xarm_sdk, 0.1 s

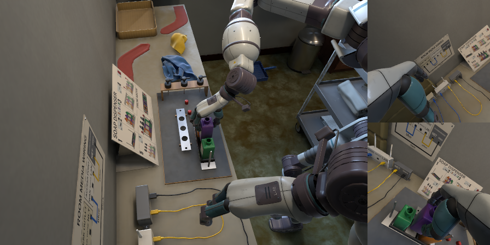R 601 -52 179, 0 1 -100, 99 14 0, 44, tips 21 25 153, 33 90 155, 9 90 155. L 567 414 513, 0 0 -100, -100 0 0, 119, tips 21 13 152, 30 -130 154, 6 -130 154. Base. Camera 686 579 1054, 1 -59 -81, -100 -2 0
right.set_servo_cartesian([600.7, -52.5, 179.0, 179.8, -0.4, 98.0])
right.set_gripper_position(313)
right.move_thumb(21.0, 25.5, 153.1)
right.move_index(33.3, 89.7, 154.5)
right.move_middle(9.5, 89.8, 154.5)
left.set_servo_cartesian([566.6, 413.8, 513.0, 179.9, 0.0, -90.0])
left.set_gripper_position(850)
left.move_thumb(21.4, 13.5, 151.9)
left.move_index(29.9, -129.6, 153.6)
left.move_middle(5.8, -130.1, 154.5)
base.move(0.0, 0.0, 0.0)

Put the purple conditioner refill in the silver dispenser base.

right.set_servo_cartesian([599.4, -54.2, 163.0, 179.6, -0.4, 98.1])
right.set_gripper_position(210)
right.move_thumb(24.3, 54.8, 145.3)
right.move_index(31.6, 74.3, 151.2)
right.move_middle(8.8, 75.1, 150.1)
left.set_servo_cartesian([566.3, 413.7, 513.1, 179.9, 0.0, -90.0])
